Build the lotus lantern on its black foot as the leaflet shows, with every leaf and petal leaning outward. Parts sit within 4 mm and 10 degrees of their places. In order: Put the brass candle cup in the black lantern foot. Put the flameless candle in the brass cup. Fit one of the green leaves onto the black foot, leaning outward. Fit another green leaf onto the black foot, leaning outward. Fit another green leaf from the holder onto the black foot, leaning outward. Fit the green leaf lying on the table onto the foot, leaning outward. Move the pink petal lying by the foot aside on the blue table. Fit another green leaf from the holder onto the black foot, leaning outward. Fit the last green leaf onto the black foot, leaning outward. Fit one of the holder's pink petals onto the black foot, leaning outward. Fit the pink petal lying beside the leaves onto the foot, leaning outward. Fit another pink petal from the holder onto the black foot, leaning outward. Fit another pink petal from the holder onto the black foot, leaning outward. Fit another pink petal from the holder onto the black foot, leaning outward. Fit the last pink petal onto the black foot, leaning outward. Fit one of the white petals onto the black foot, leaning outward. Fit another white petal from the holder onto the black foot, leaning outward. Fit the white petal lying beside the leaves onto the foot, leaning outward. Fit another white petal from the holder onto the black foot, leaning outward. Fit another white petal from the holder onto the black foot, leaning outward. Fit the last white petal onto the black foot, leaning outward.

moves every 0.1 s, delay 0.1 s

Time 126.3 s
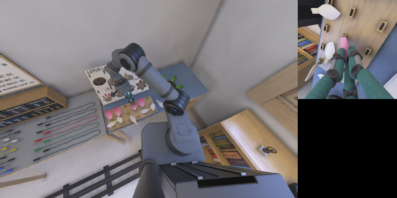C561 R471674337532589468406534500009e484569338 E496561

R499489503
R500482503
R504477504501500501500
R514471505502507500500
R524467508504514500500
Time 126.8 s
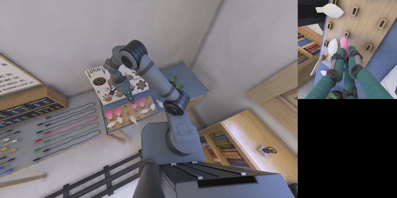C561 R472666338531590469406533502008e491562336 E496561

R535465512505518501500e550473497
R543466515505520501500
R548470519504522501500
R549475521503523500500
R550480524503523500500
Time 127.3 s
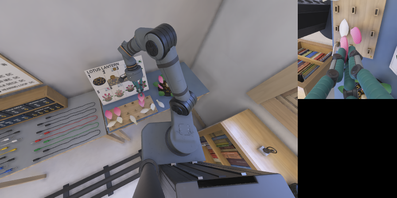C561 R490649345518594469411528535008e514549334 E496561

R551484526502522500500
R552489527502522501500
R551493528501522501500
R550498530501522501500
R550502532500522501500
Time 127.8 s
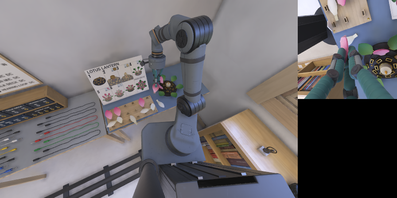C561 R518641359502595469433525570008e539545335 E496561

R549506532500522501500
R548510533499522501500
R547515534498522501500
R545520534498522501500
R542525534498521501500
